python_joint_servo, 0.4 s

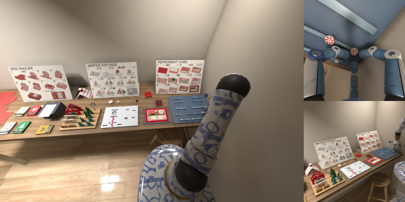R joints 36 46 -7 86 4 46 47, 462 -367 35, 0 -6 -100, -1 -100 6, 24, tips 0 -20 133, 17 10 132, -17 10 133. Torso joints 505. Base. Head -5 49. Camera 18 144 726, 65 -6 -76, -9 -100 0
arm.servo_j([0.637, 0.803, -0.125, 1.498, 0.062, 0.800, 0.814])
arm.gripper.move(0.024)
arm.move_thumb(0.000, -0.020, 0.133)
arm.move_index(0.017, 0.010, 0.132)
arm.move_middle(-0.017, 0.010, 0.133)
torso.move(0.505)
base.move(0.000, 0.000, 0.000)
head.move(-0.086, 0.858)

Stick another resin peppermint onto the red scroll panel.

arm.servo_j([0.634, 0.806, -0.125, 1.493, 0.062, 0.801, 0.816])
arm.move_thumb(0.000, -0.020, 0.132)
